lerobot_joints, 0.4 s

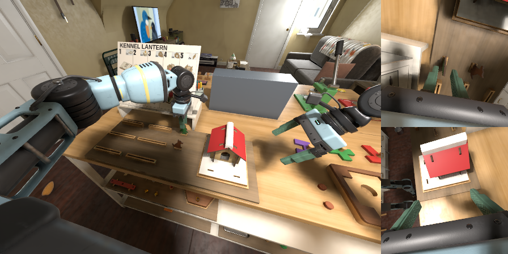R joints 127 53 -93 97 121 -68 -50, 538 -188 956, 0 57 -82, 100 -1 -1, 110. L joints 124 23 -96 67 95 -87 -47, 633 168 887, 0 0 -100, -100 0 0, 28. Torso joints 359. Base. Head 15 42. Camera 212 22 1267, 72 19 -67, 26 -97 0
{"right_j1.pos": 127.0, "right_j2.pos": 52.8, "right_j3.pos": -92.7, "right_j4.pos": 96.9, "right_j5.pos": 120.6, "right_j6.pos": -68.3, "right_j7.pos": -50.2, "right_grip.pos": 100, "left_j1.pos": 124.4, "left_j2.pos": 23.3, "left_j3.pos": -96.2, "left_j4.pos": 67.0, "left_j5.pos": 95.2, "left_j6.pos": -87.4, "left_j7.pos": -46.6, "left_grip.pos": 25, "t1.pos": 358.9, "forward.pos": 0.0, "left.pos": 0.0, "turn_left.pos": 0.0, "pan.pos": 15.0, "tilt.pos": 42.0}

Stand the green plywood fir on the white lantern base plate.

{"right_j1.pos": 127.0, "right_j2.pos": 52.8, "right_j3.pos": -92.7, "right_j4.pos": 96.9, "right_j5.pos": 120.6, "right_j6.pos": -68.3, "right_j7.pos": -50.2, "right_grip.pos": 100, "left_j1.pos": 122.8, "left_j2.pos": 23.3, "left_j3.pos": -96.4, "left_j4.pos": 67.0, "left_j5.pos": 94.1, "left_j6.pos": -86.1, "left_j7.pos": -46.5, "left_grip.pos": 25, "t1.pos": 358.9, "forward.pos": 0.0, "left.pos": 0.2, "turn_left.pos": 0.0, "pan.pos": 15.0, "tilt.pos": 42.0}
